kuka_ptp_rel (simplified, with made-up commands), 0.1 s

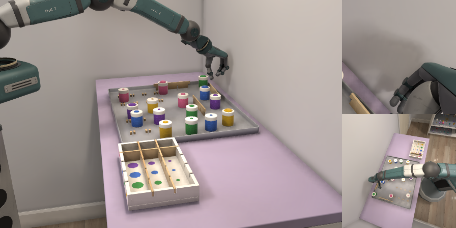R joints 32 70 50 16 8, 748 -407 93, 15 0 -99, 78 -61 12, 10, tips 15 18 125, 20 45 119, 5 42 112. Torso joints 659. Base. Camera -596 -1022 504, 79 49 -37, 52 -85 -2

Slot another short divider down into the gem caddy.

PTP_REL {A1 -0.05, A2 0.31, A3 -0.43, A4 0.14, A5 0.03}
GRIP(10.2)
